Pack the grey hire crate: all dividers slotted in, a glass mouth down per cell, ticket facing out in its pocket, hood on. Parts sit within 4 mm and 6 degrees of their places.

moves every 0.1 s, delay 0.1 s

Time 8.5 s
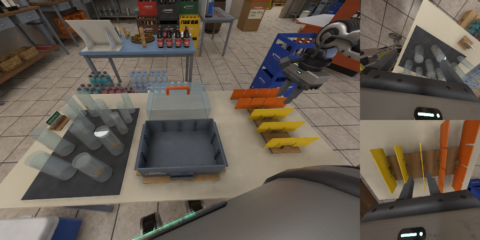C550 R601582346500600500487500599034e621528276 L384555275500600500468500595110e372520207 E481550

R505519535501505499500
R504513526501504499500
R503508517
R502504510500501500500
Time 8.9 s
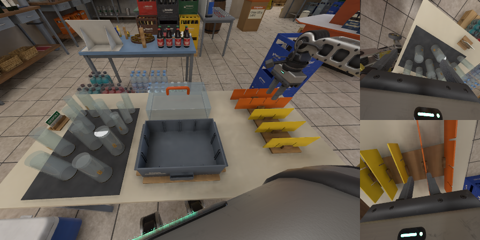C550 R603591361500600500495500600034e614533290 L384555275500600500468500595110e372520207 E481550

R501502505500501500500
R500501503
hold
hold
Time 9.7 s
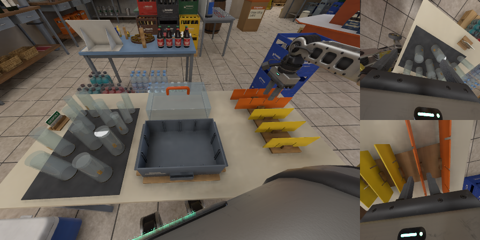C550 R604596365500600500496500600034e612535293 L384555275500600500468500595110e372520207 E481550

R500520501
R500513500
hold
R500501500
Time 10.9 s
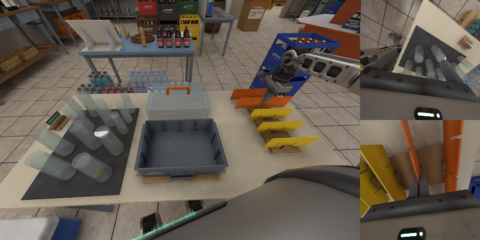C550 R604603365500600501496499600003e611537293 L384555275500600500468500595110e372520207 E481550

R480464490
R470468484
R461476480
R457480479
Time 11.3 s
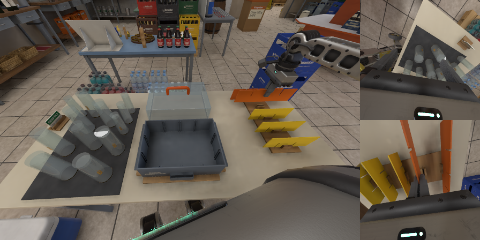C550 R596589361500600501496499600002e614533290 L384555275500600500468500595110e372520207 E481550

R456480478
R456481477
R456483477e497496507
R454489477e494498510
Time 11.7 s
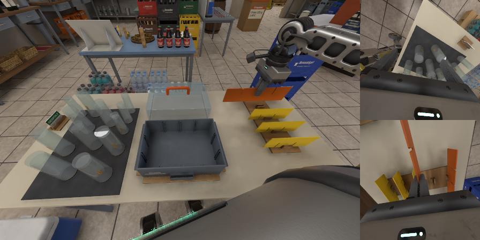C550 R577580351500600501496499600002e614532289 L384555275500600500468500595110e372520207 E481550

R453496477e492500513
R453500476499500500500
R453500476
R453501476
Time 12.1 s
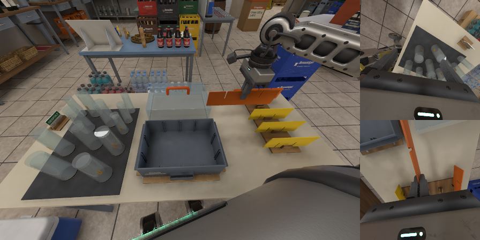C550 R559577342501600501496499600002e611532295 L384555275500600500468500595110e372520207 E481550

R453501477
R453501477
R454501476
R454500476e467502527
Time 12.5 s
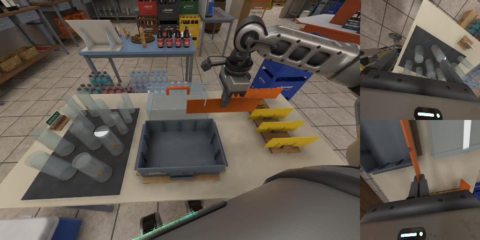C550 R535578330501600501496499600002e602534305 L384555275500600500468500595110e372520207 E481550

R453500477e463501527
R453500477e460503525 L500500500
R456501477e458503522
R462501480e462503517
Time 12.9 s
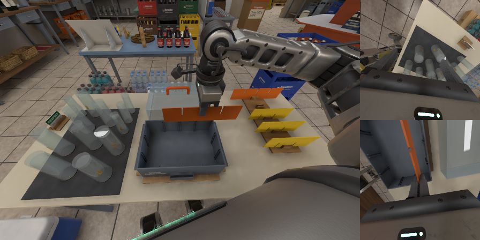C550 R515578320501600501496499600002e585536317 L384555275500600500468500595110e372520207 E481550

R469500485e466502512
R478500490e478499508
R487502493e485501504
R494501497e494501502
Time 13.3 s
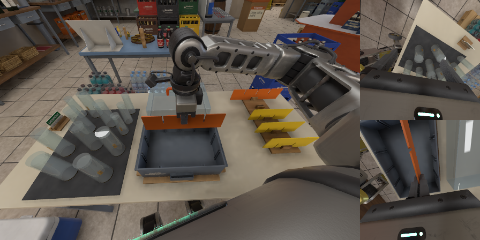C550 R501579313501600501496499600002e571536323 L384555275500600500468500595110e372520207 E481550

R498501499
R500501500
hold
hold
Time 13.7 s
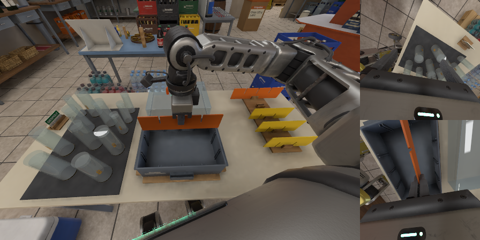C550 R499578312500600501496499600002e569536323 L384554275500600500468500595110e372520207 E481550

R499508499
R498516498
R499519499
R500519500
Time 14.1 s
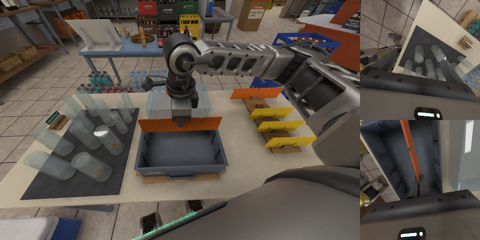C550 R499582311500600500496500600002e569538323 L384554275500600500468500595110e372520207 E481550

R500517500
R500515500
R500517500
R500520500
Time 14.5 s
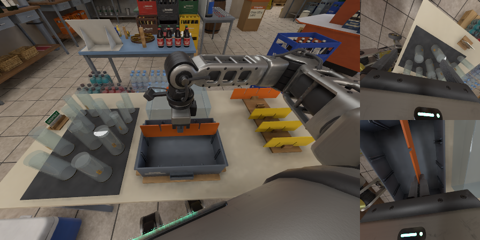C550 R499589311500600500496500600002e569541322 L384554275500600500468500595110e372520207 E481550

R500522500500501501500
R500522500
R500520500500500500500
R500518500
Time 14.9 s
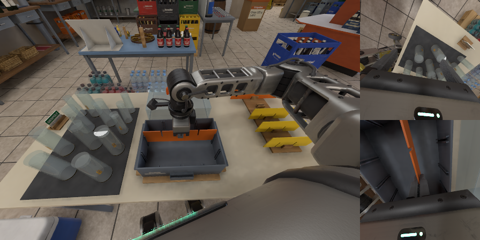C550 R499599311500600500496500600002e570546321 L384554275500600500468500595110e372520207 E481550

R500513500
R500508500
R500504500
hold
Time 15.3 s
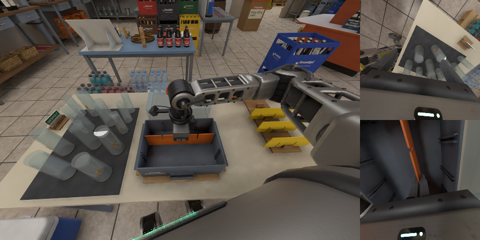C550 R499605311500600500496500600002e570549321 L384554275500600500468500595110e372520207 E481550

hold
R500501500500500500520
hold
hold
hold
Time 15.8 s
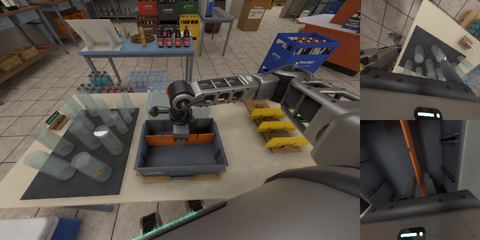C550 R499605311500600500496500600022e570549321 L384554275500600500468500595110e372520207 E481550

R499495500
R500485500
R501470501
R503457502
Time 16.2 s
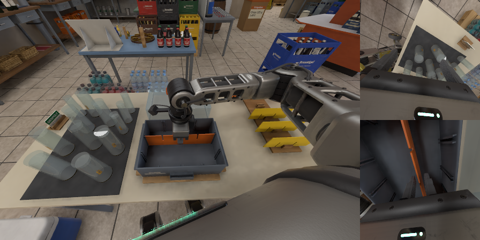C550 R499603311500600500496500600022e570548321 L384554275500600500468500595110e372520207 E481550

R511456508
R525465517
R537479525499500500512
R543491529
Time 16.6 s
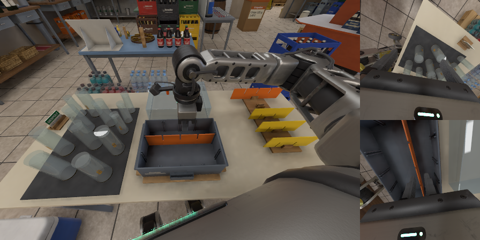C550 R504585315500600501496499600022e576539321 L384554275500600500468500595110e372520207 E481550

R544498531
R544499531e536492478
R544500530e532490478
R545500530e528494478
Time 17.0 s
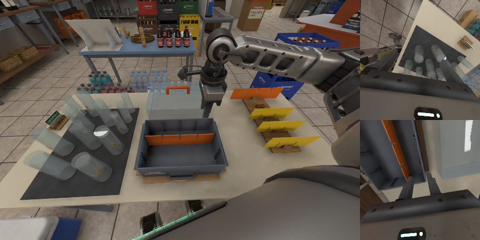C550 R521582327499600500496500600034e593536312 L384554275500600500468500595110e372520207 E481550

R545500531
R544501531
R544501531
R544501531
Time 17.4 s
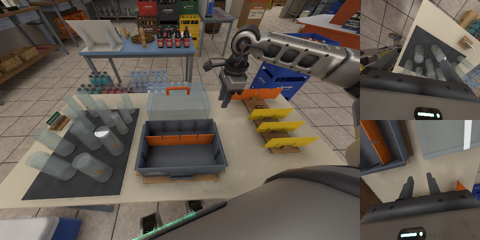C550 R543583342499600500496500600034e604535303 L384555275500600500468500595110e372520207 E481550

R545502531
R545502531
R544502531501499499500
R544502531
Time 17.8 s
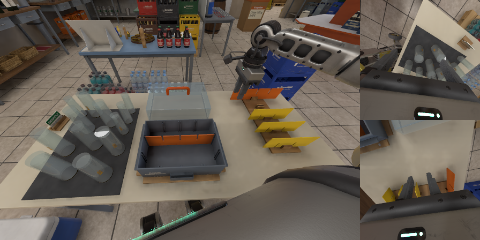C550 R563584356499600499496501600034e607534299 L384555275500600500468500595110e372520207 E481550

R544501531
R543501531
R543501531
R543502532
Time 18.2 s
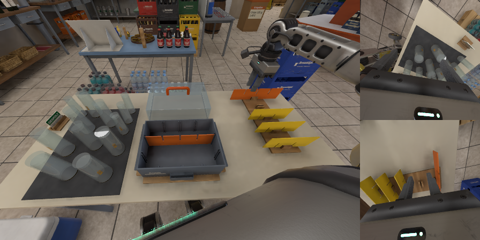C550 R583585369500600500496500600034e606535301 L384555275500600500468500595110e372520207 E481550

R539506529
R531511523
R521515516
R510515509
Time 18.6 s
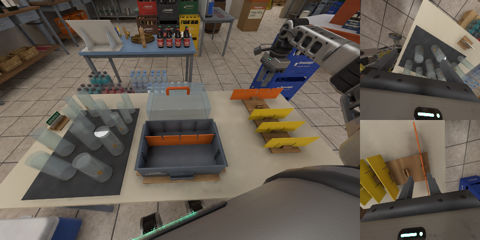C550 R599587380500600500496500600034e597535309 L384555275500600500468500595110e372520207 E481550

R503512504
R501507501
hold
hold
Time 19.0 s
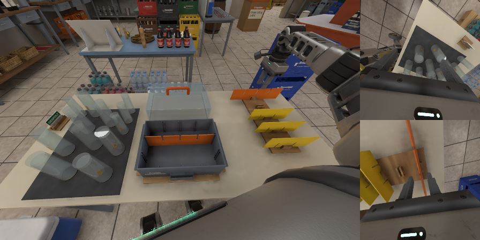C550 R603593383500600500495500600034e593537312 L384555275500600500468500595110e372520207 E481550

R499500500
hold
hold
R500508500
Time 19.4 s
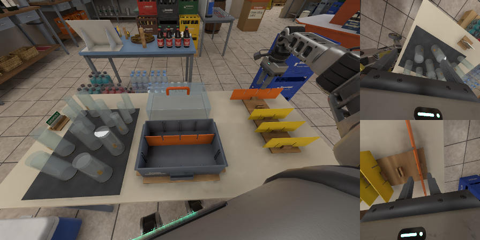C550 R603593383500600500495500600034e594537312 L384555275500600500468500595110e372520207 E481550

R500516500
R500523501
R500525501
R500520500
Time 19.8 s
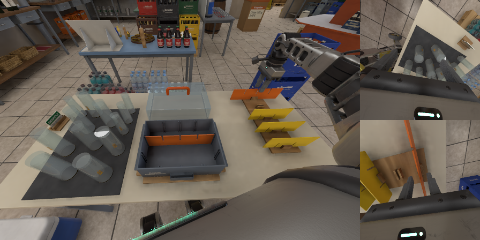C550 R603599383500600500495500600034e593539312 L384555275500600500468500595110e372520207 E481550

R500512500
R500505500
hold
R500500500
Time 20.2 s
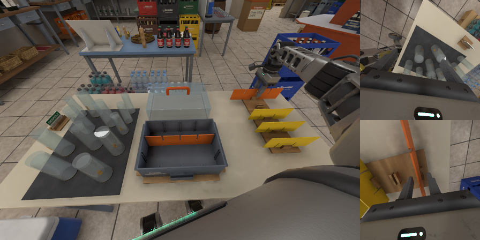C550 R603605383500600500495500600034e591542313 L384555275500600500468500595110e372520207 E481550

R500500500500501500466
hold
hold
hold
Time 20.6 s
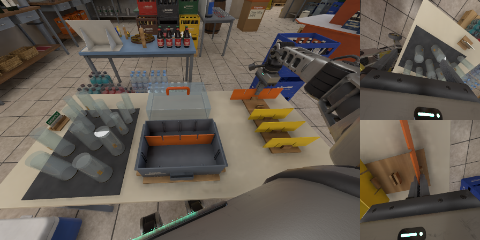C550 R603605383500600500496500600003e591542313 L384555275500600500468500595110e372520207 E481550

R500494500
R500484500
R495474496
R486467488
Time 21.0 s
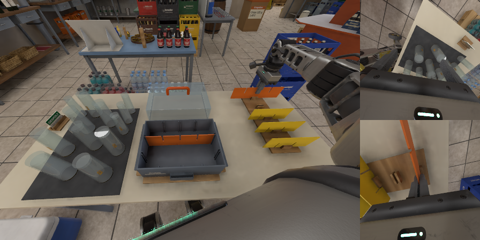C550 R603603383500600500496500600003e592540312 L384555275500600500468500595110e372520207 E481550

R477467480
R468474472499500501500
R462480467e523490478
R461482465
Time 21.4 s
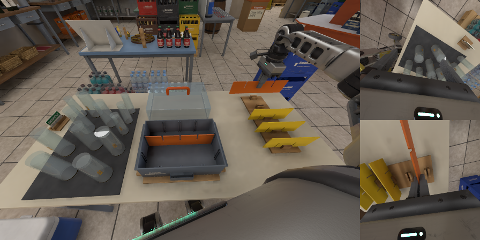C550 R593589376501600501496499600002e603536304 L384555275500600500468500595110e372520207 E481550

R461482466
R460483466
R459486466
R459490465
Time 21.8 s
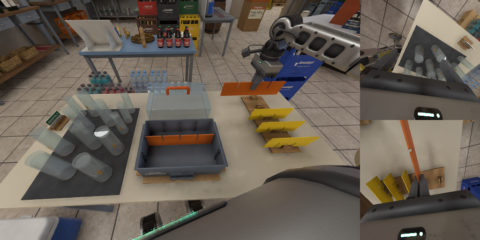C550 R578581363500600501496499600002e609533297 L384555275500600500468500595110e372520207 E481550

R458494464
R458498464
R458500464
R457500464
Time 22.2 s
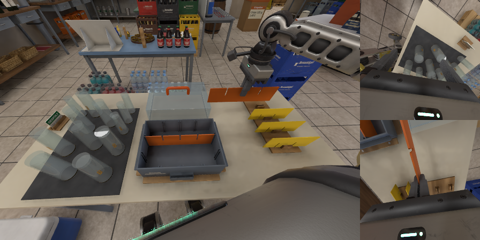C550 R558577345500600501496500600002e610532296 L384555275500600500468500595110e372520207 E481550

R457500465
R458501465e485502517
R459501465e481500520
R459500465
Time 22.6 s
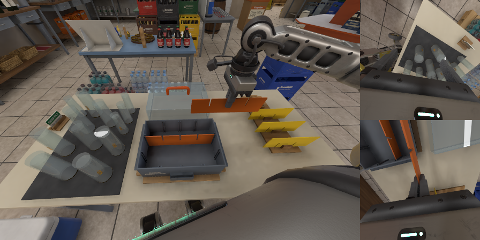C550 R540578329500600500496500600002e605534302 L384555275500600500468500595110e372520207 E481550

R458501464
R458501464
R459501465
R459500465
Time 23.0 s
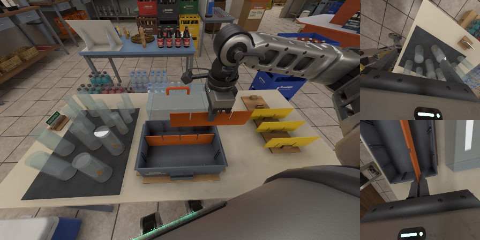C550 R524578315500600500496500600002e592535313 L384555275500600500468500595110e372520207 E481550

R462500467
R467500472e454499516
R474500478e463497511
R483501485
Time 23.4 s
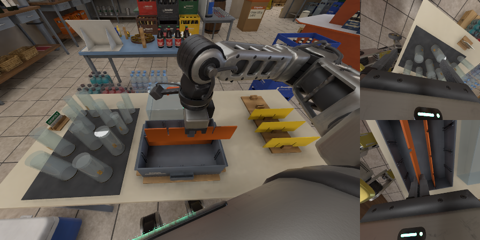C550 R505578299500600500496500600002e572536322 L384555275500600500468500595110e372520207 E481550

R490502492
R496502497
R499502499
hold
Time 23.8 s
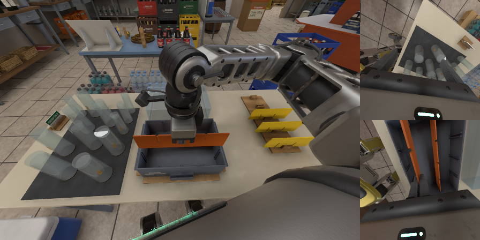C550 R500579295500600500496500600002e564536324 L384555275500600500468500595110e372520207 E481550

hold
R500508499
R499516498
R499519499
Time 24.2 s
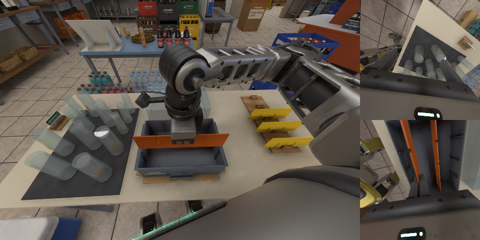C550 R499580295500600500496500600002e564537324 L384555275500600500468500595110e372520207 E481550

R500519500
R500517500501500500500
R500515500
R500517500
